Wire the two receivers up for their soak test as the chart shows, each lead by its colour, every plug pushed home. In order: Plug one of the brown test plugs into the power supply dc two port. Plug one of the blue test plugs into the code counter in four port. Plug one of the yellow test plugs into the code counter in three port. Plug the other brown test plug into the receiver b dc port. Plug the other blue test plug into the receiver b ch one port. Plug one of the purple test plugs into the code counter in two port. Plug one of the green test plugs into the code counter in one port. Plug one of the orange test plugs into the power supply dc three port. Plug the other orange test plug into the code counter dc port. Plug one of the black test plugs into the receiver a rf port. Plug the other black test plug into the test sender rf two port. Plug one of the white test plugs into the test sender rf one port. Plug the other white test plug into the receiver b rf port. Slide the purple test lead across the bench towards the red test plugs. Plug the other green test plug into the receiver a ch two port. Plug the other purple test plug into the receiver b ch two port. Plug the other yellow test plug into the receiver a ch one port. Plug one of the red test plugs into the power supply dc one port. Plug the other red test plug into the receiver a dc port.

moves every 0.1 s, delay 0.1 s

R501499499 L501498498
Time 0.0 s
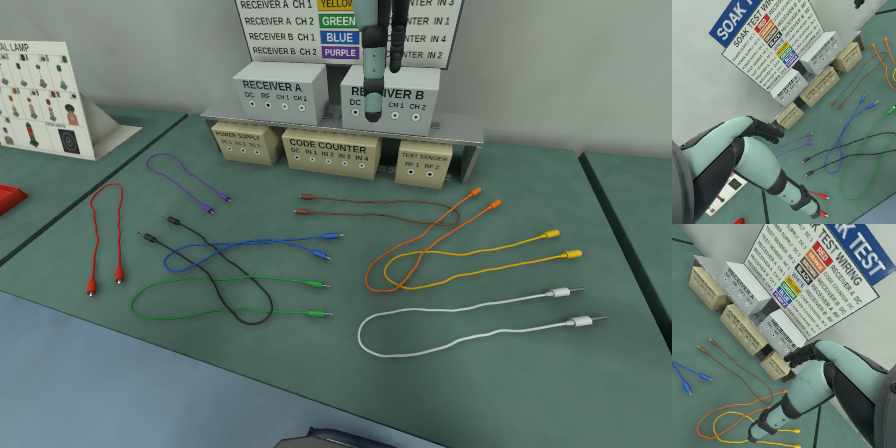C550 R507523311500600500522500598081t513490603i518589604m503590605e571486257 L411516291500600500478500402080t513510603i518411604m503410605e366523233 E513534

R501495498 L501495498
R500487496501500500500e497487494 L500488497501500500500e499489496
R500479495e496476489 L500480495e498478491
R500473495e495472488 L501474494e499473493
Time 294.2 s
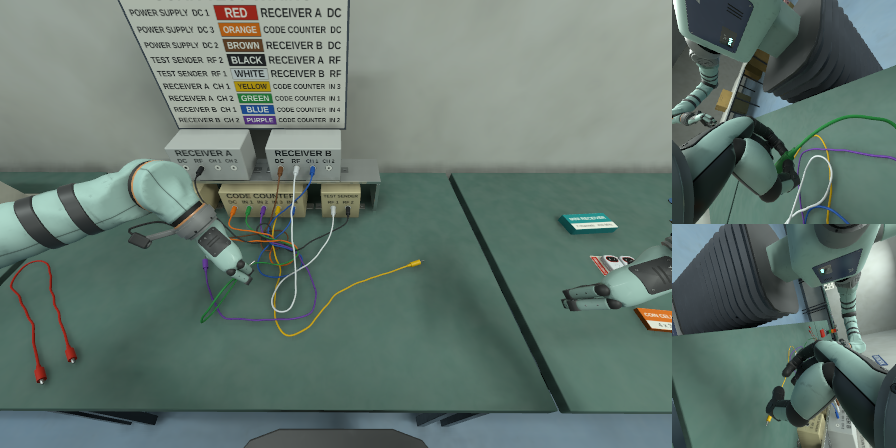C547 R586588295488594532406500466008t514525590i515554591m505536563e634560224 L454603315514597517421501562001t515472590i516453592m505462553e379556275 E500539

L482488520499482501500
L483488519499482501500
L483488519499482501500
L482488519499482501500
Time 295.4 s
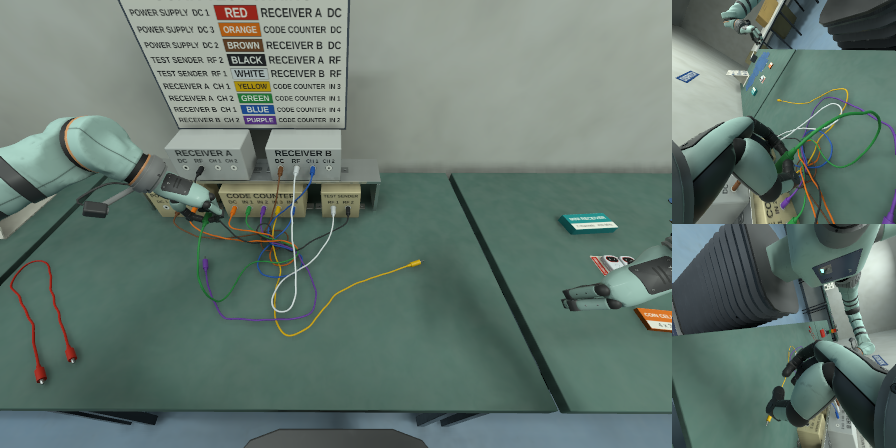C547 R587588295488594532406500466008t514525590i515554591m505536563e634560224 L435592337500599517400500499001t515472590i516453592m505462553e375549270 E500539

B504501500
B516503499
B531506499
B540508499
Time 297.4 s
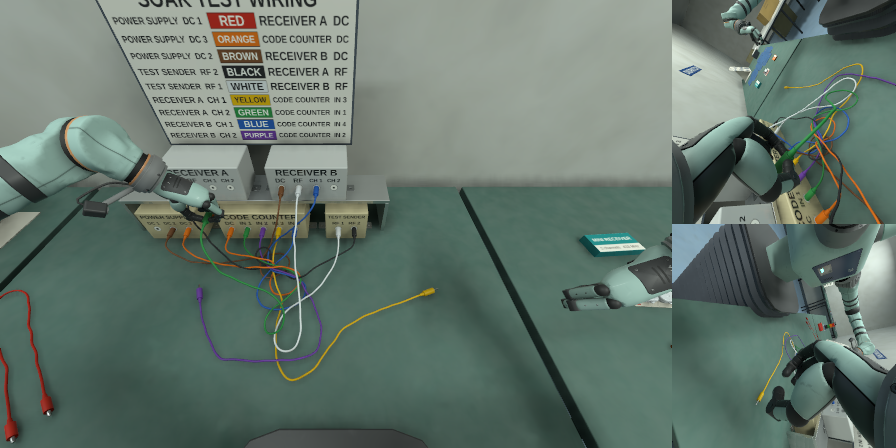C547 R586588295488594532406500466008t514525590i515554591m505536563e634560224 L435592337500599517400500499001t515472590i516453592m505462553e375549270 E500539

L498512529
L499516531501500500500
L500514528t503480488
L499509523
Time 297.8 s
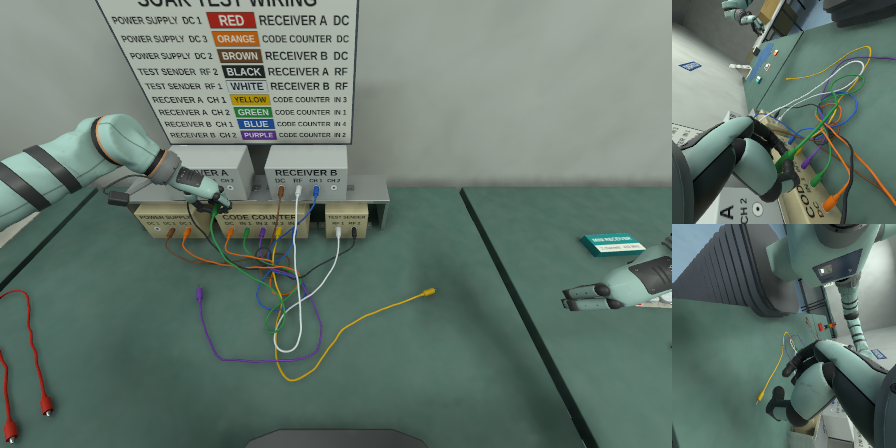C547 R586588295488594532406500466008t514525590i515554591m505536563e634560224 L435597350501599517400501500001t515472590i516453592m505462553e382554279 E500539

L499504517
L500501512
L500499506
L500499502
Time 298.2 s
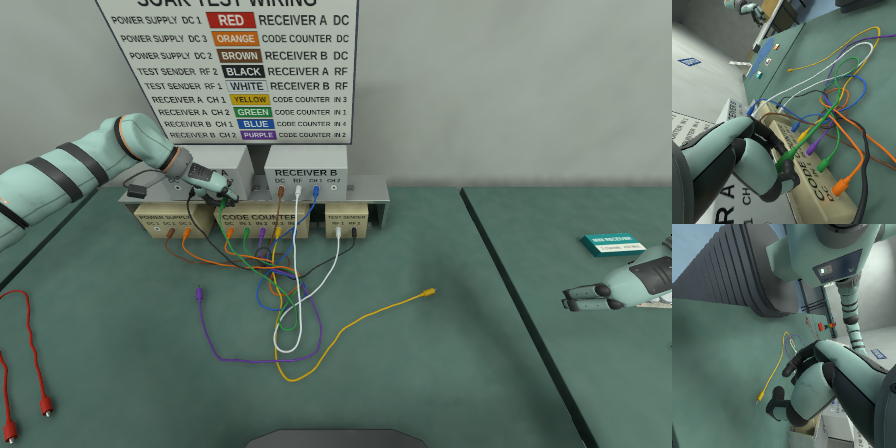C547 R586588295488594532406500466008t514525590i515554591m505536563e634560224 L435601358500599517400501500001t515472590i516453592m505462553e388556285 E500539

hold
L499498499
L499498499
hold
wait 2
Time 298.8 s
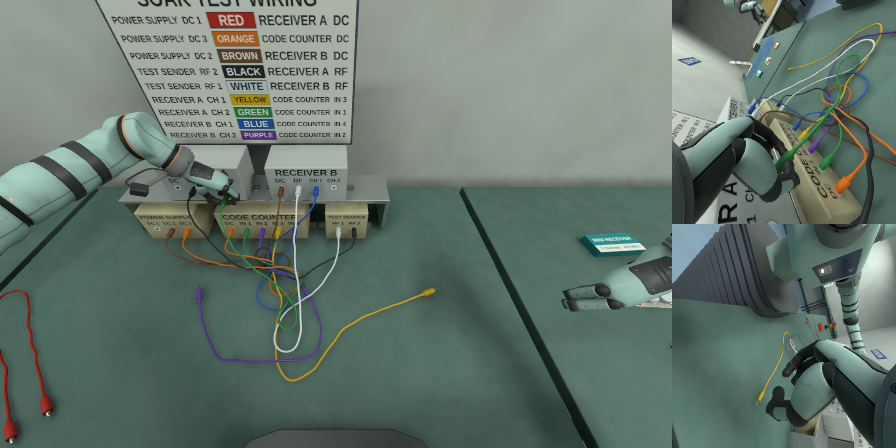C547 R586588295488594532406500466008t514525590i515554591m505536563e634560224 L435601359500598517400500500001t515472590i516453592m505462553e388556286 E500539

L499498501498500500500
L499498503495500500500
L500499504494500501500
L499498504495500501500
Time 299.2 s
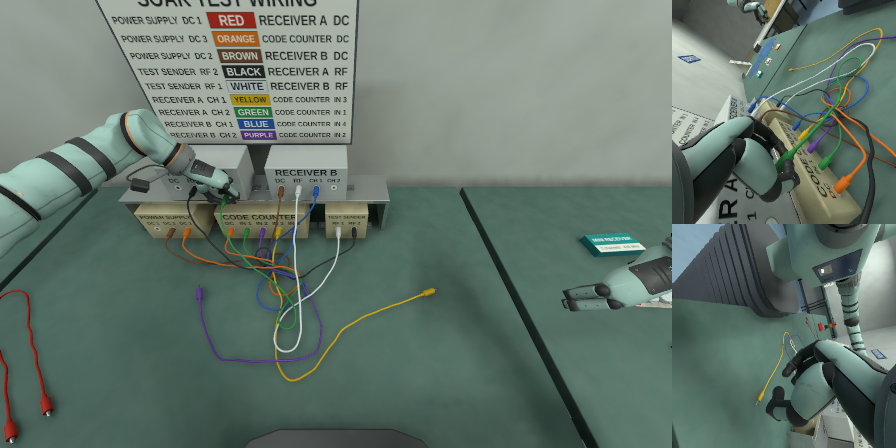C547 R587588295488594532406500466008t514525590i515554591m505536563e634560224 L435601360500599513400500500001t515472590i516453592m505462553e391555288 E500539

L499498504497500500500
L500498504
L500498504
L499498504
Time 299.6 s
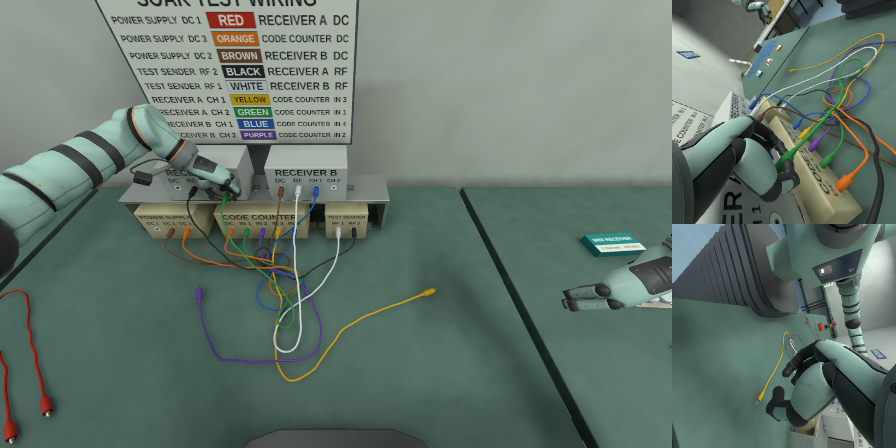C547 R586588295488594532406500466008t514525590i515554591m505536563e634560224 L434600363500600508400500500001t515472590i516453592m505462553e395555291 E500539

L499498504501499500500
L500499502502498500500
L500499501502498500500
L499498501502499500500
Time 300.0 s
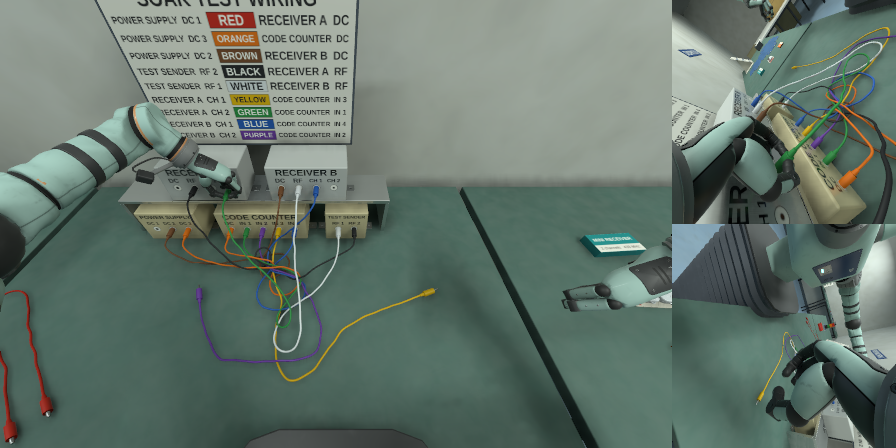C547 R586588295488594532406500466008t514525590i515554591m505536563e633560224 L434600364500600509400500498001t515472590i516453592m505462553e396555292 E500539

L499498500
hold
hold
L499498501
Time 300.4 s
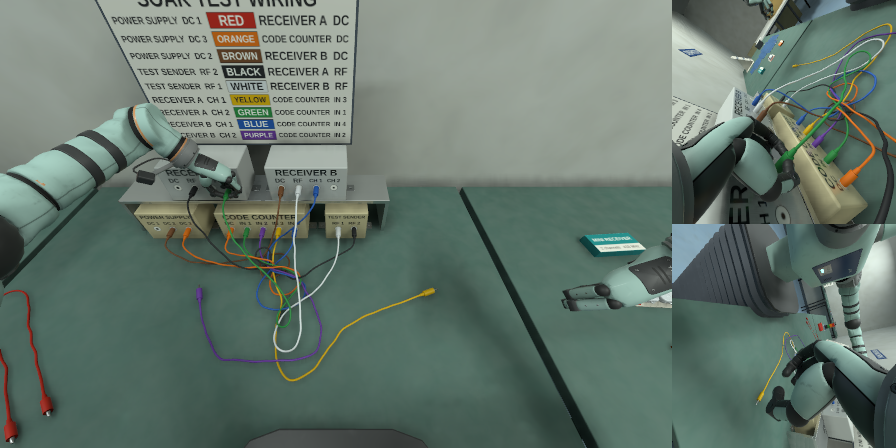C547 R586588295488594532406500466008t514525590i515554591m505536563e633560224 L434600365500599511400500497001t515472590i516453592m505462553e395555292 E500539

L498498503501500500500
L498498504502502500500
L499499504503503500500
L499499504504503500500
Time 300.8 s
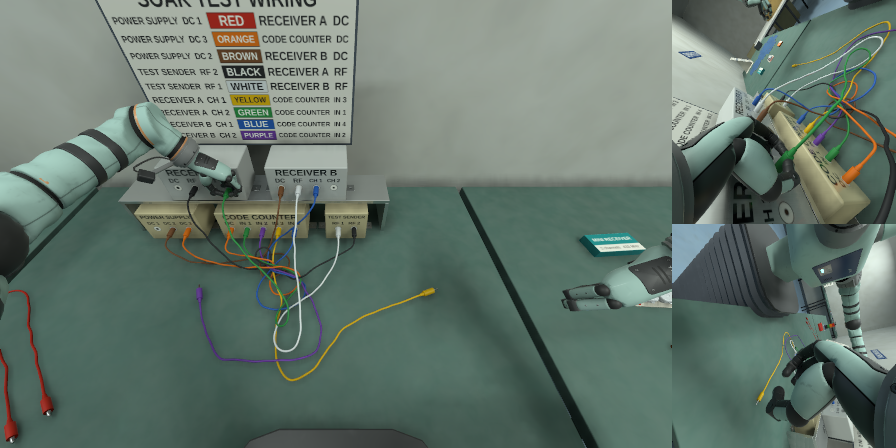C547 R586588295488594532406500466008t514525590i515554591m505536563e633560224 L434600366500599513400500499001t515471590i516453592m505462553e396555293 E500539

L498498504504503500500
L498498505504503500500t501481489i505520484
L498499506503503500500
L498499506502502500500
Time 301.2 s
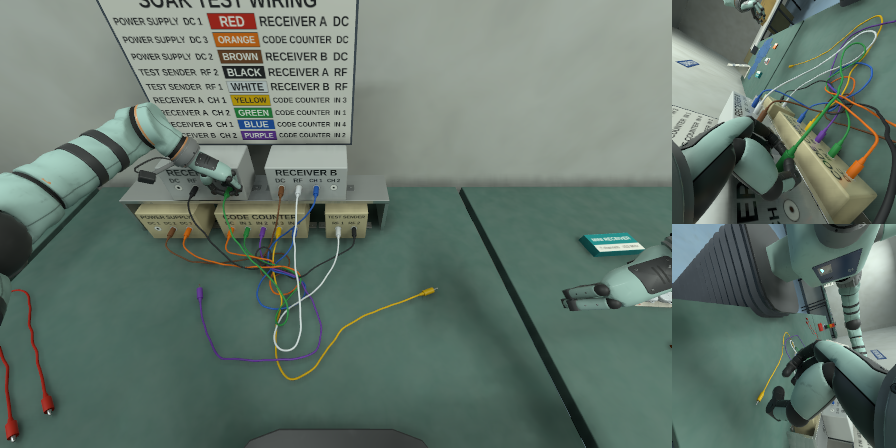C547 R586588295488594532406500466008t514525590i515554591m505536563e633560225 L434600368501598518400500504001t517471590i516453592m505462553e397555294 E500539

L498499506501502500500
L498498506
L497499507t501480488i505519485
hold
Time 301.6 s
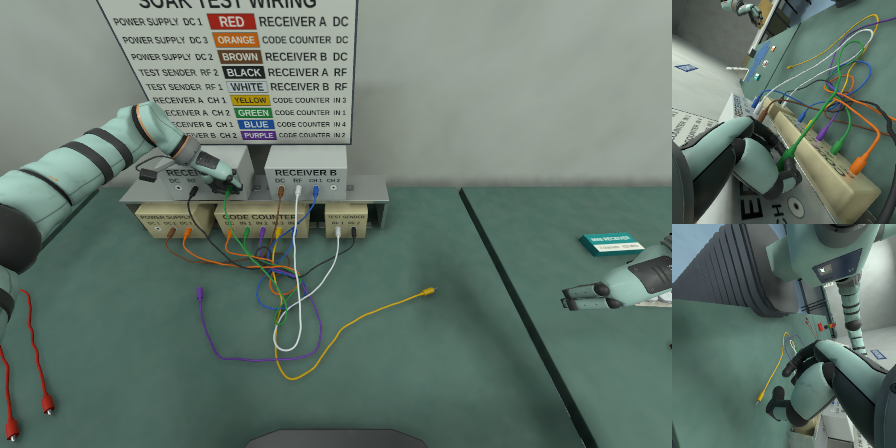C547 R586588296488594532406500466008t514525590i515554591m505536563e633560225 L434600370501598519400500507001t518471590i515453592m505462553e399555295 E500539

L497499506
L497499506500500500500
hold
hold
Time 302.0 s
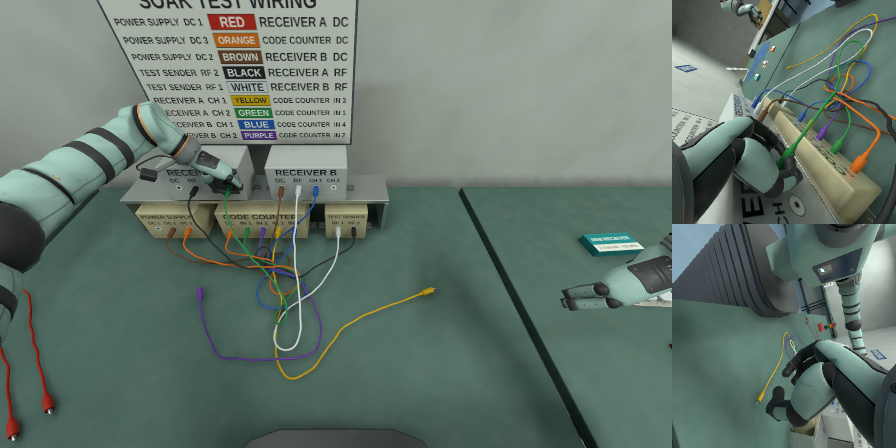C547 R586588296488594532406500466008t514525590i515554591m505536563e633560226 L434600370501598519400500507001t519471590i515452592m505462553e399555296 E500539

L498499502t499485491i504516489
L498498499t499495498i501506497
L498496490t500501500i500499500
L498491480i500499500
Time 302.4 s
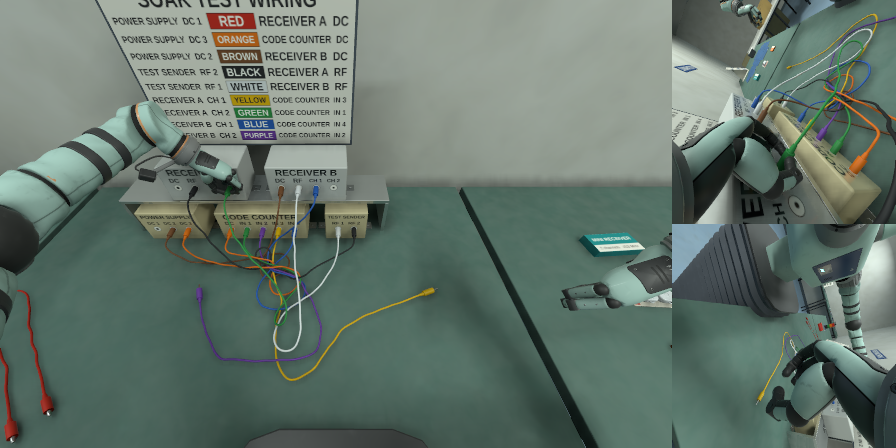C547 R586588296488594532406500466008t514525590i515554591m505536563e633560225 L434600369501598519400500507001t518471590i515452592m505462553e398555294 E500539

L498480471500499499500t501502500i500499500
L497472466501497499500t501503500i500497500
L493481461502493499500t498504500i499494499m500501504
L488497459503489499500m500501506
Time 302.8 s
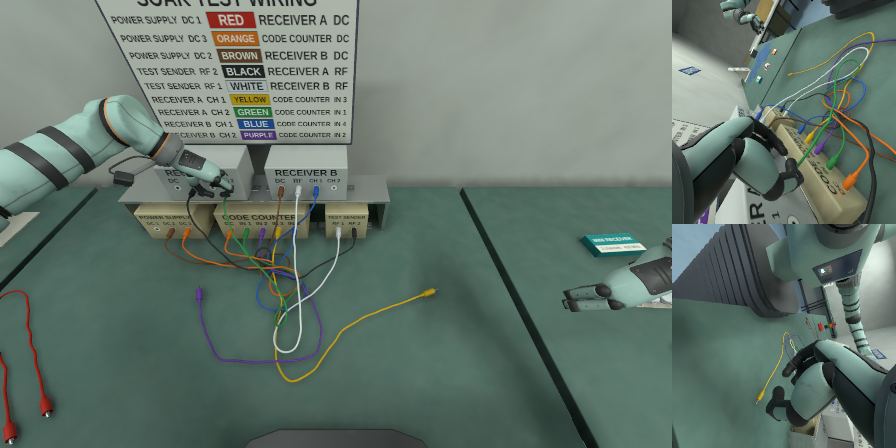C547 R587588295488594532406500466008t514525590i515554591m505536563e634560223 L434593358500598521400499505004t518473590i515450593m505462553e387552284 E500539

L484511458503487500500t497501500i500497499m500502506
L482521457503486500500m500500505
L482525457504485500500m500500504
L482526458504485500500t499500500
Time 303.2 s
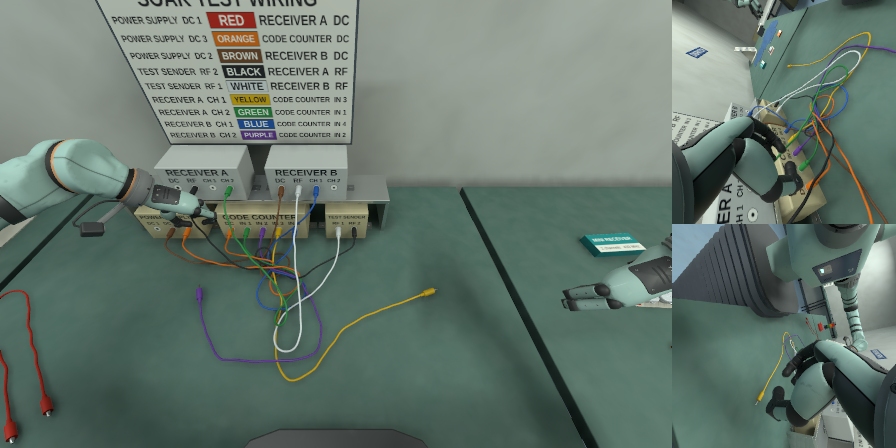C547 R587588295488594532406500466008t514525590i515554591m505536563e634560224 L426599338494596527402499482008t516475590i515445591m505464560e372550264 E500539

L484528463504486500500
L487531471503488501500
L492534481502492501500
L496536490501495500500
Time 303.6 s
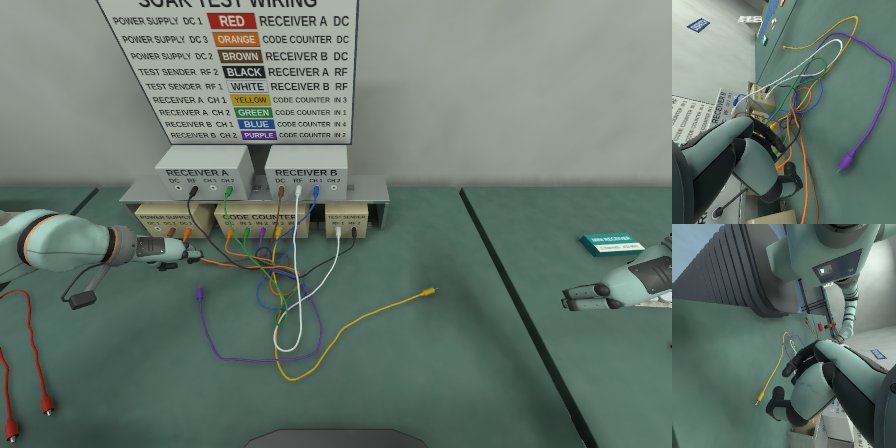C547 R586588295488594532406500466008t514525590i515554591m505536563e634560225 L419612324487594531407500462008t515475590i515445591m505464562e366544248 E500539

L498531495
L499523498
L500513498
L501504498
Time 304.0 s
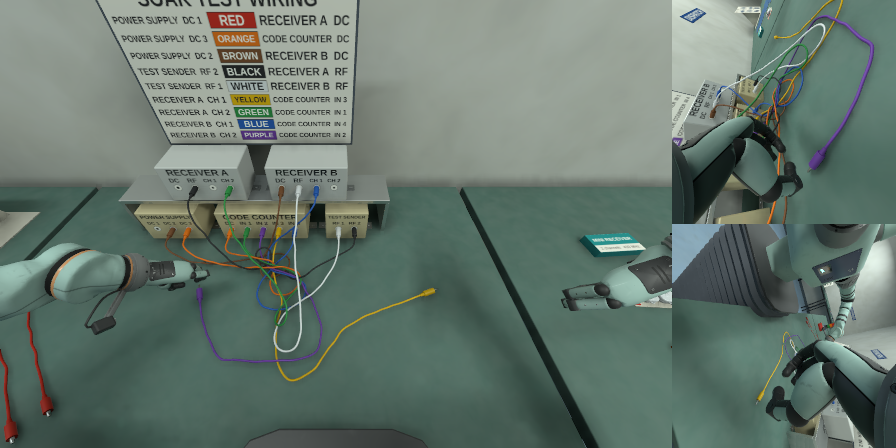C547 R587588295488594532406500466008t514525590i515554591m505536563e634560224 L419625322487594531409500460008t515475590i515445591m505464562e365551247 E500539

L500500499
hold
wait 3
L500498500
hold
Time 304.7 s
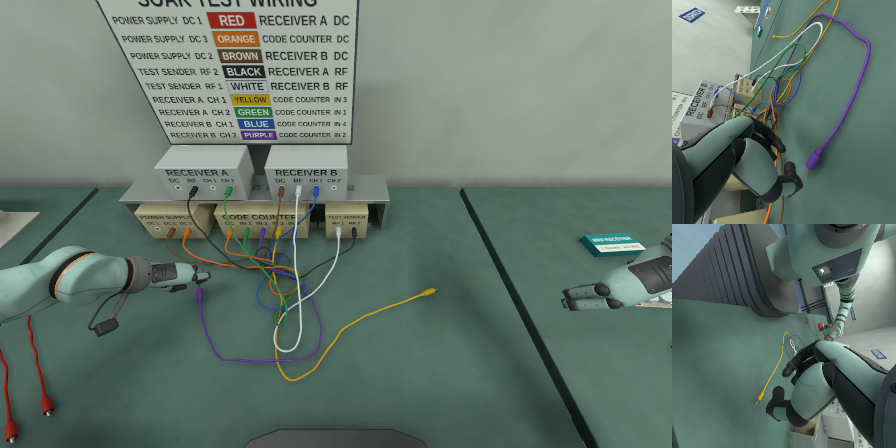C547 R587588295488594532406500466008t514525590i515554591m505536563e634560224 L419626322487594531408500460008t515475590i515445591m505464562e365552247 E500539

hold
hold
L501509499501501500500t499504500i499496500
L501518498501502501500
L501519498500503501500
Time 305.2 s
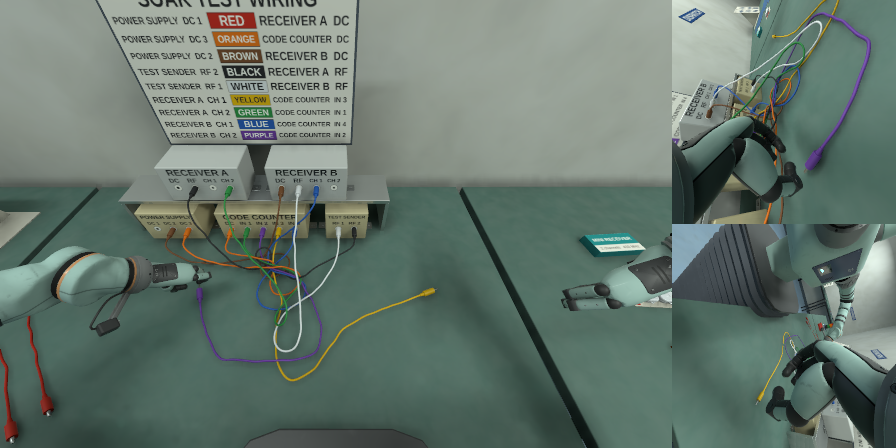C547 R586588295488594532406500466008t514525590i515554591m505536563e634560224 L419628322487594531408500460009t515476590i515445591m505464562e365553248 E500539

L501517499i500499500
L500514499500501500500
L500510499
L500506499
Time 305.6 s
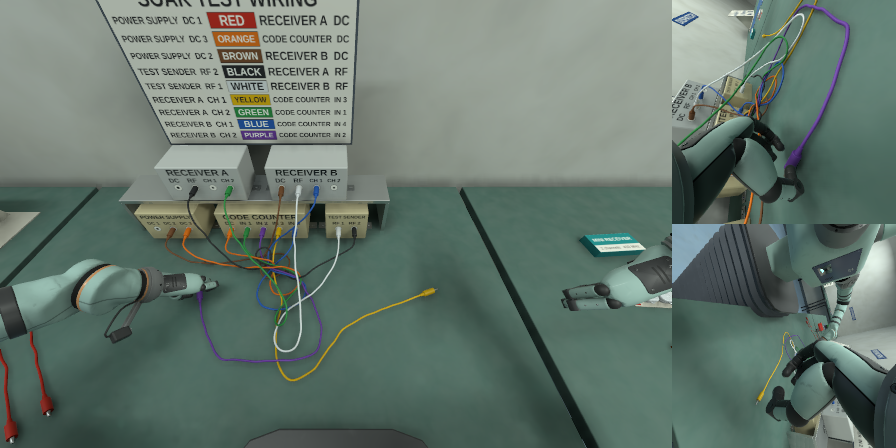C547 R587588295488594532406500466008t514525590i515554591m505536563e634560224 L420636322487594532407500463014t514479590i514442592m505464562e366559249 E500539

L500504499
L500502499
hold
L499501498
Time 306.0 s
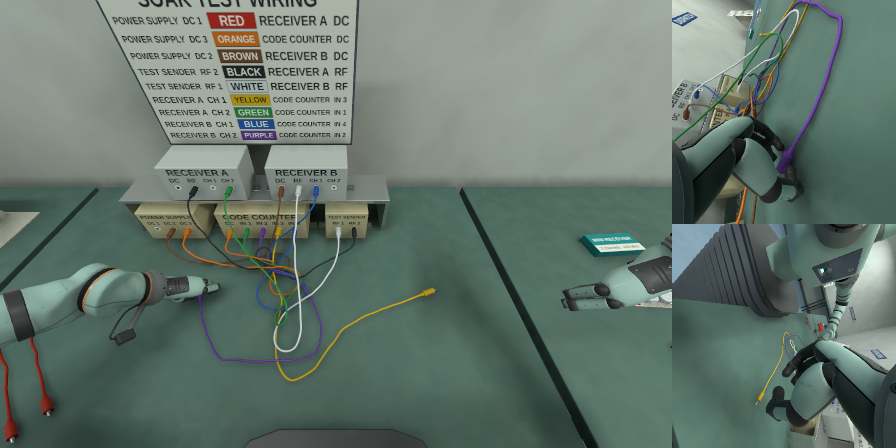C547 R586588295488594532406500466008t514525590i515554591m505536563e634560224 L420638322487594532407500463013t514479590i514442591m505464562e367561249 E500539

hold
L499501499500500500500
hold
Li500499502
L499500498t500498501i500502502
L500499498t500496501i500504501
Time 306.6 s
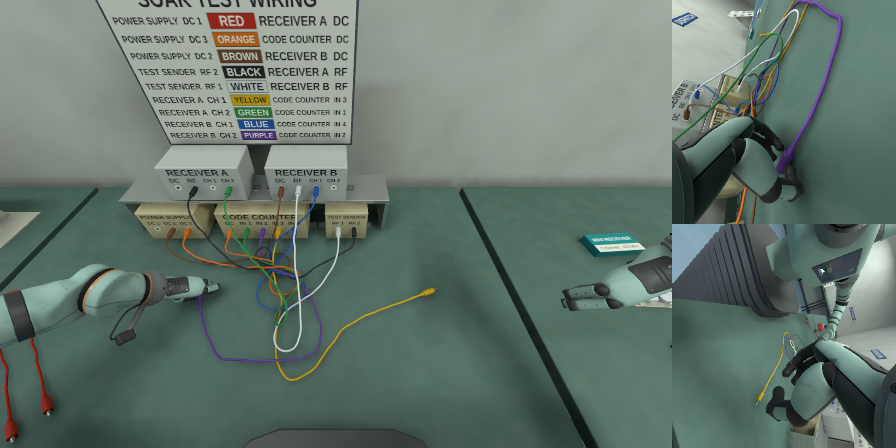C547 R586588295488594532406500466008t514525590i515554591m505536563e634560225 L420638322487594532407500463013t514479590i514442591m505464562e366561249 E500539

L500498497t501496500i501505500
L499498497t501496500i501505500
Li501505500
Lt500498500i500505500
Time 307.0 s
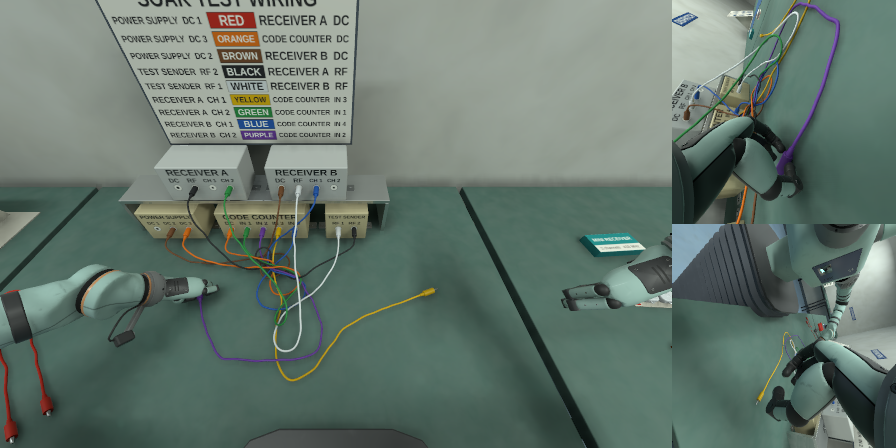C547 R587588295488594532406500466008t514525590i515554591m505536563e634560224 L420638321487594532407500463008t515475590i515446591m505464562e366560249 E500539

Lt500498500i500505500
Lt500498500i501505500
L500498499t500501499i500501499
L500496499t500498498i501503498m500500499e500496502
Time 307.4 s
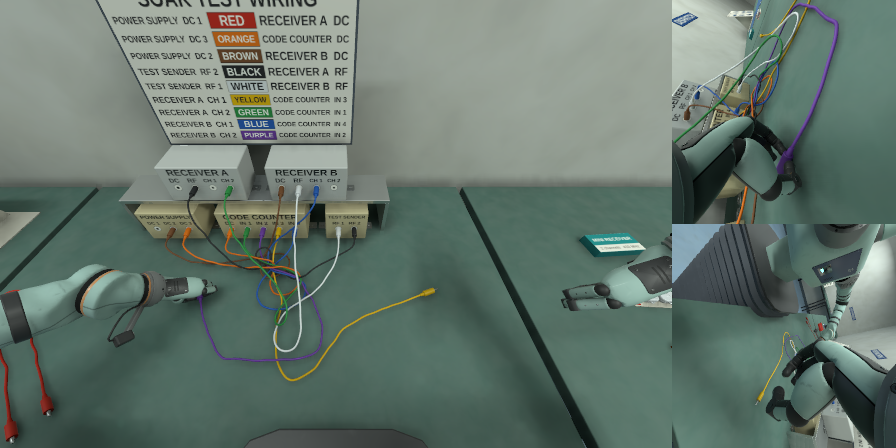C547 R587588295488594532406500466008t514525590i515554591m505536563e634560224 L420638321487594532407500463003t515474591i515451592m505464562e366560249 E500539

L500494499t501495497i501505497m500500497e500494502
L500491499t501494497i501505497
L500489499t501493497i501506497m500500497
L500492499i501506497m500500497
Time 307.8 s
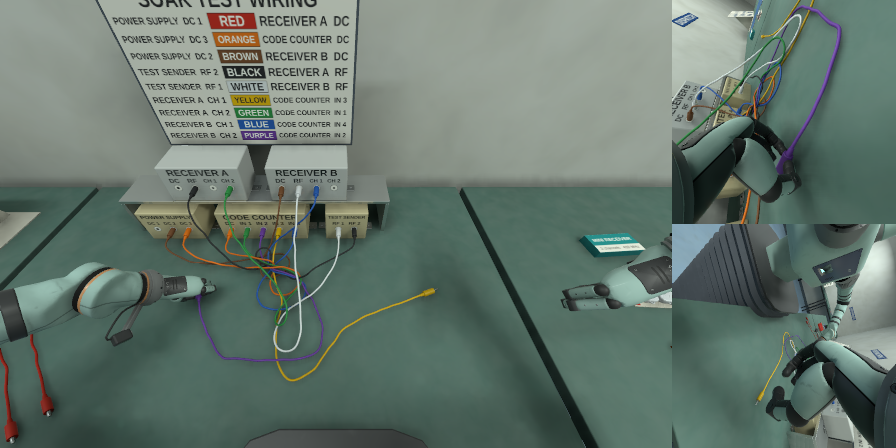C547 R587588295488594532406500466008t514525590i515554591m505536563e634560224 L420636321487594532407500463003t515473590i516452591m506464560e366558249 E500539

hold
Lm500500497
Lt500494498
L501497498t501492497i501508496m500500498
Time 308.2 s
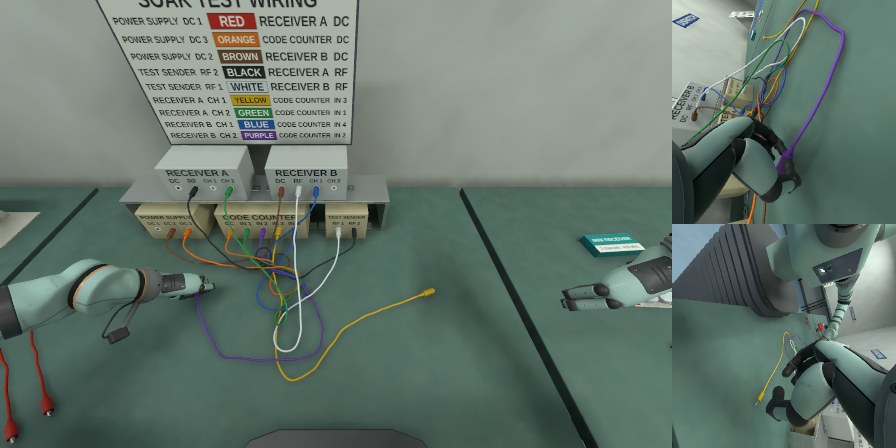C547 R587588295488594532406500466008t514525590i515554591m505536563e634560224 L420634321487594532407500463002t515473590i516452591m506464556e366557249 E500539

L502487495t501485493i502514492m500499498
L505475492t503480489i504518487
L512464490500502500500
L521458488499504499500t503480488i504519486m500499499
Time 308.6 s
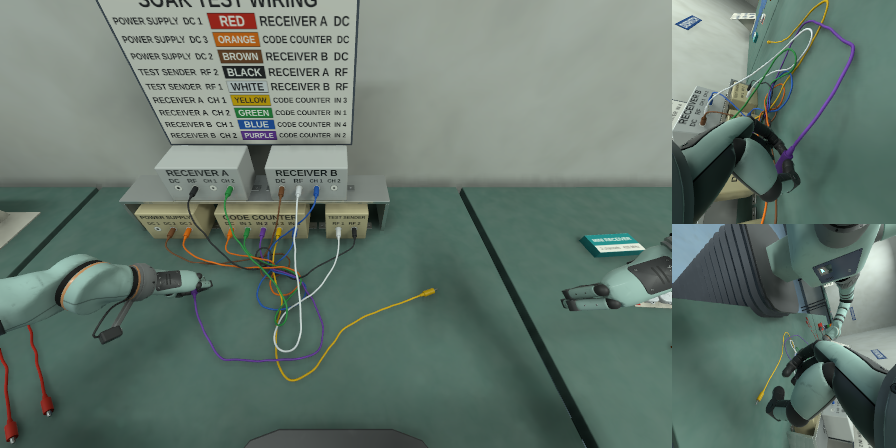C547 R587588295488594532406500466008t514525590i515554591m505536563e634560224 L421629320487594532407500463001t515472590i516453591m506463554e366553247 E500539

L531460489497505499500
L538465491497506499500t503481489
L543469493497506499500
L545471494497506498500e509510527
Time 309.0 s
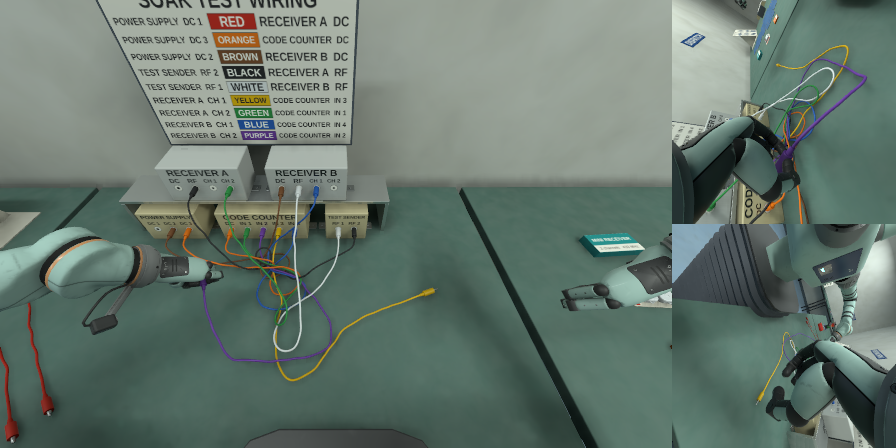C547 R586588295488594532406500466008t514525590i515554591m505536563e634560225 L436610315490595530404499471001t515471590i515453591m506462553e366547249 E500539

L546473495497507498500e512510533
L547475497497507499500e518513540
L548478503497507499500e525514546
L549481509497507499500e530512548
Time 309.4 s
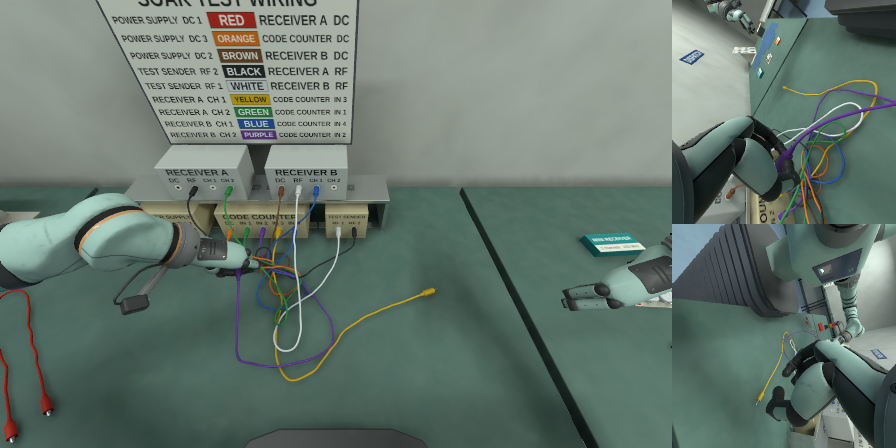C547 R587588295488594532406500466008t514525590i515554591m505536563e634560224 L457599314494596526402499481001t515471590i515453591m506462553e371552263 E500539

L548486515497506499500e536511548
L546490521497506499500e539509544
L544493526497506499500e542507539
L543495530498506499500e544505534
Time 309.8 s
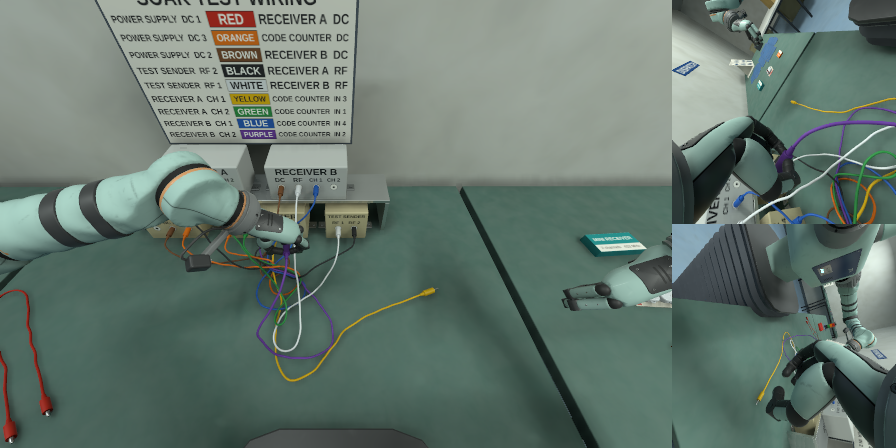C547 R586588295488594532406500466008t514525590i515554591m505536563e633560224 L479594322497598521400499491001t515471590i515453591m506462553e387556284 E500539

L537500534498506499500e542505528
L531504540498506499500e542504524
L520508545
L510512547
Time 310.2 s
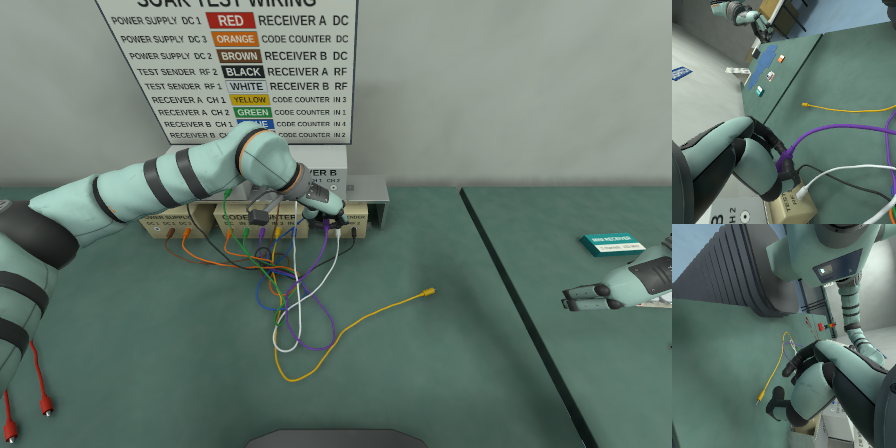C547 R586588295488594532406500466008t514525590i515554591m505536563e633560224 L495595338499599516400499500001t515471590i515453591m506462553e406558298 E500539

L504512542
L500509534
L498505525
L498502517
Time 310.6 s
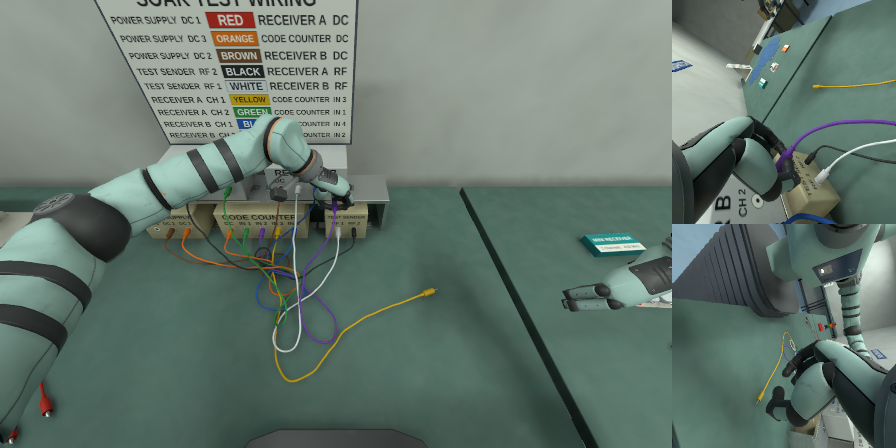C547 R586588295488594532406500466008t514525590i515554591m505536563e633560224 L497600354500599516400499500001t515471590i515453591m506462553e419559302 E500539

L497500510
L497499504
L498499501
hold
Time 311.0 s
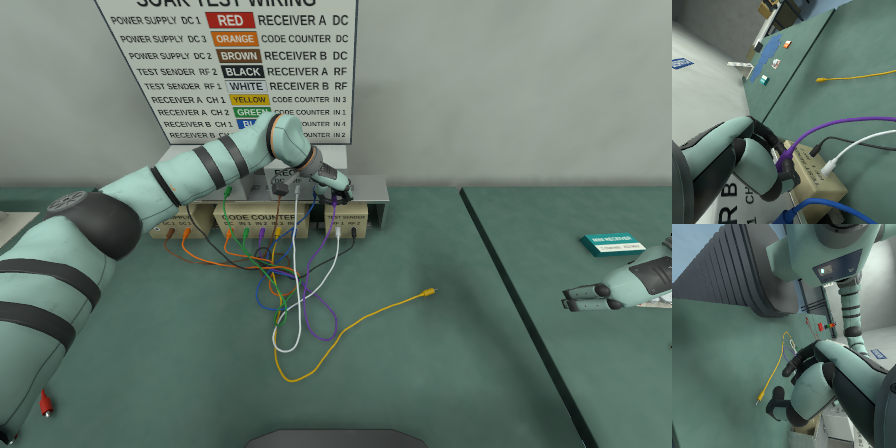C547 R586588295488594532406500466008t514525590i515554591m505536563e633560224 L497600359500599517400500500001t515471590i515453591m506462553e422559303 E500539

hold
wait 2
L498499498
hold
hold
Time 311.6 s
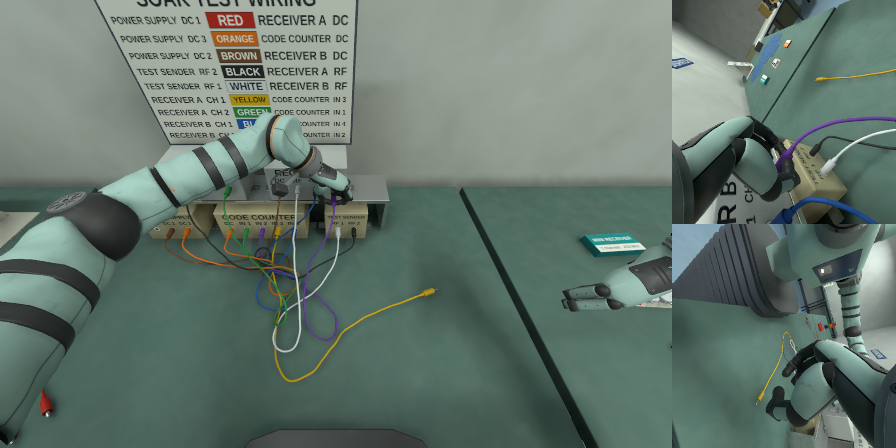C547 R586588295488594532406500466008t514525590i515554591m505536563e633560224 L497601359500598517400500500001t515471590i515453591m506462553e422559303 E500539

hold
L499498503501503500500
L498498506502505499500
L498498507502504499500
L499498507501502500500
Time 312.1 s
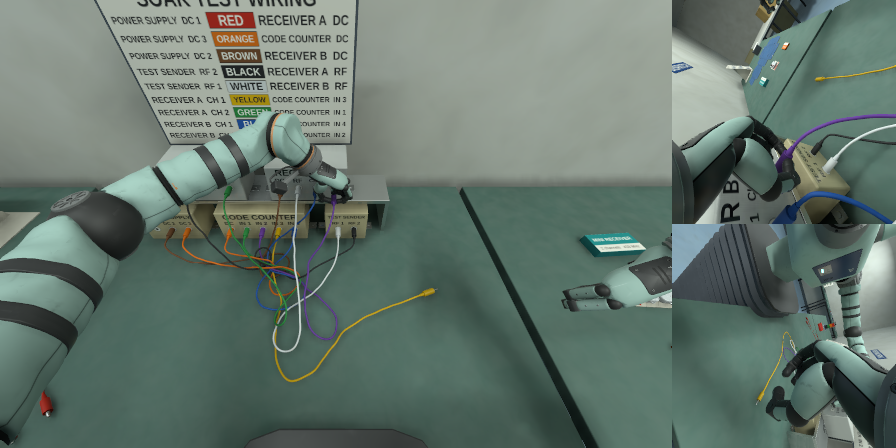C547 R586588295488594532406500466008t514525590i515554591m505536563e633560224 L497601361501598519400500504001t515471590i515453591m506462553e423559303 E500539

L499498505
L499499504
L499498503502499500500
L499498502503498500500
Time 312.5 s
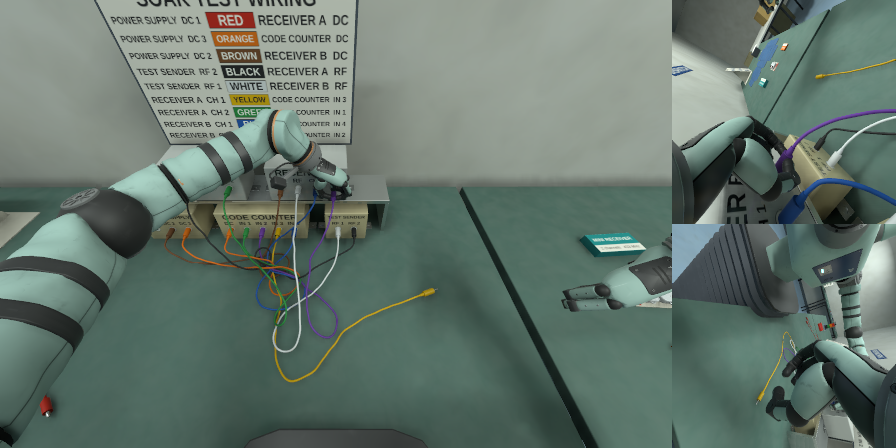C547 R586588295488594532406500466008t514525590i515554591m505536563e633560224 L497601364501598519400500505001t515471590i515453591m506462553e426559304 E500539

L498498501502498500500
L498498501
L499498501501499500500
hold
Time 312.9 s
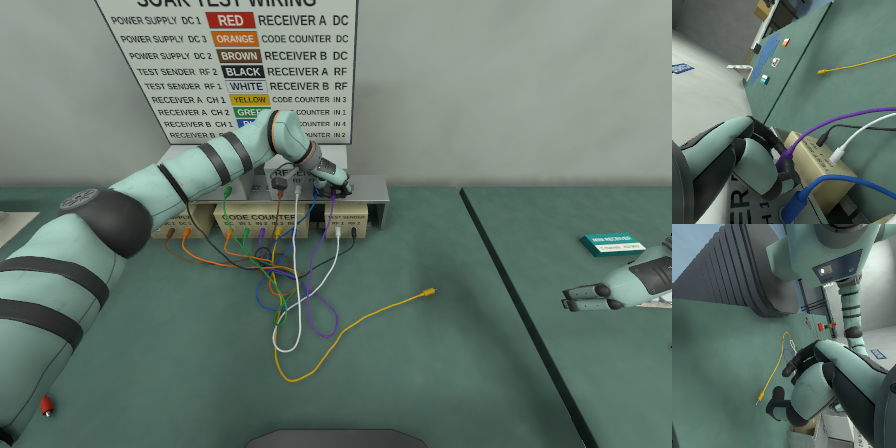C547 R586588295488594532406500466008t514525590i515554591m505536563e633560224 L497601365501598522400500503001t515471590i516453591m506462553e426559304 E500539

Lt502481490i505519485
hold
hold
L498499501500501500500
